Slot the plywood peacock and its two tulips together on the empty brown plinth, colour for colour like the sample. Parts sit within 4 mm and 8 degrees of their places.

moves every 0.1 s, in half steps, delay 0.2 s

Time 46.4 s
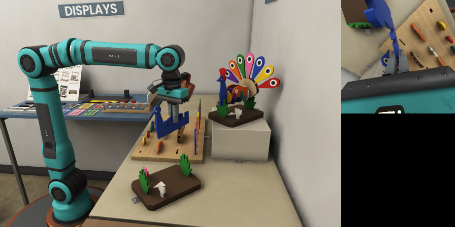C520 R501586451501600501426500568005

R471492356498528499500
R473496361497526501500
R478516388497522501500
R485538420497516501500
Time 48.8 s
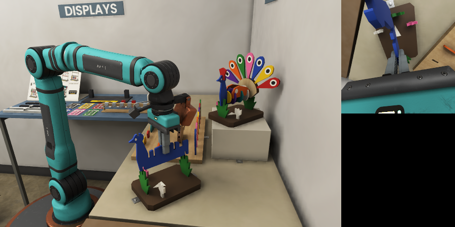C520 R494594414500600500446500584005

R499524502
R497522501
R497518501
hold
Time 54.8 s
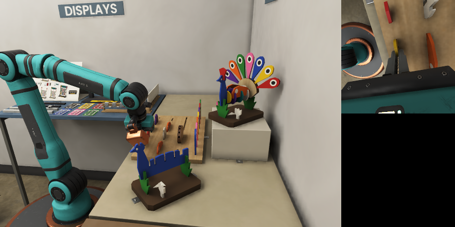C520 R469619480504597526599500484005

R500418496500498500500
R501392485500496500500
R505382465500490500500
R509384444500484500500
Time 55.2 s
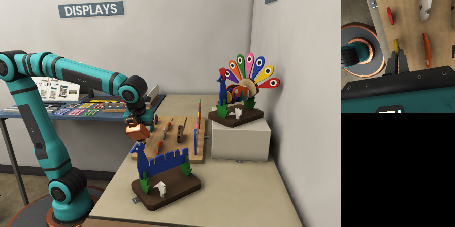C520 R469608479504597525599500484005

R514400418500478500500
R519418398500472500500
R521434384500468500500
R523444376500466500500
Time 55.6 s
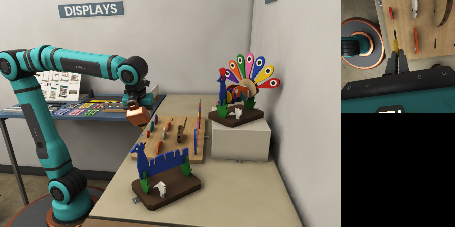C520 R471590468502597526600499495005

R523450372500464500500
R523452372500464500500
R523452372499464502500
R523452372499464502500
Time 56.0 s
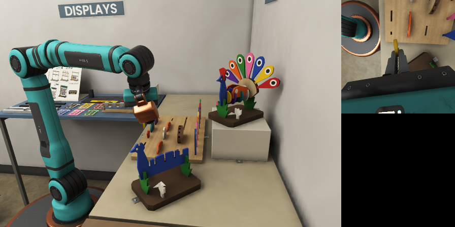C520 R476582447497597526599499515005

R523452372497464501500
R522452373498464499500
R522456373500466500500
R521466375500466500500
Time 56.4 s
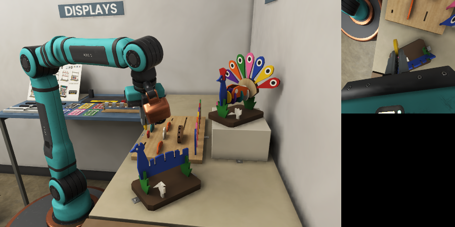C520 R480574426491597524594500535005

R518506391500470500500
R513548416500476500500
R508582451
R502590477498492499500
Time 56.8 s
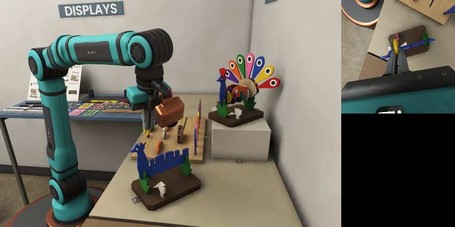C520 R484573407487597523586499551005

R501574494
R498550499
hold
R497510501
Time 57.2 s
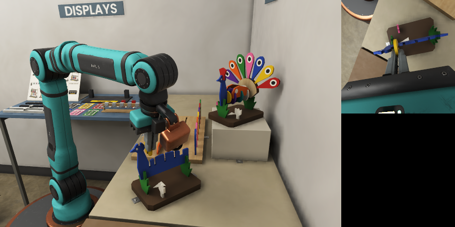C520 R484586404487597522584499554005

hold
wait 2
R497500501
R499506502499500502500
R499516502
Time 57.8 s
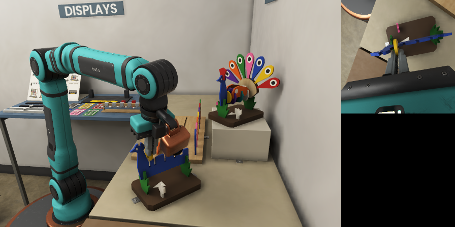C520 R484588404487597522584499554005

R499524502
R496528503
R496530503
R497530501
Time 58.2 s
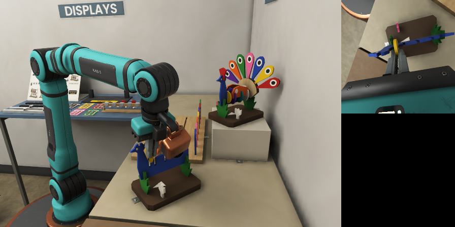C520 R485592404486597521584500554005

R497530501
R497532501
R497532501
R497526501
